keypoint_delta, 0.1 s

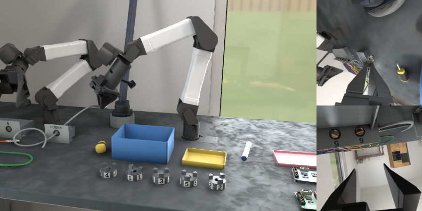R -537 314 1119, -1 42 -91, 100 1 0, 75. L -204 327 1166, -60 80 6, 58 48 -66, 9. Camera 443, 0 27 96, 100 -1 0

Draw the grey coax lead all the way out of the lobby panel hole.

R500500500 L529492499495495482502504480
